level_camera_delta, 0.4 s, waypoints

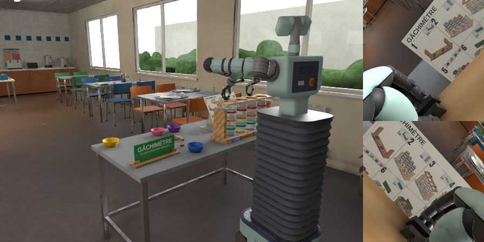R 544 328 2117, 4 100 -5, -64 6 77, 15, tips 12 26 104, 16 53 105, 3 54 105. L 331 328 1945, 4 100 -5, 62 -7 -78, 15, tips 12 -26 104, 15 -53 105, 3 -54 105. Base. Camera 621, 0 25 97, 100 1 0

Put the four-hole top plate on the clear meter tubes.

R502506499500500500485t501530485i501481493m501490496 L500506498500500500485t503469484i501520491m501510496 B500500500
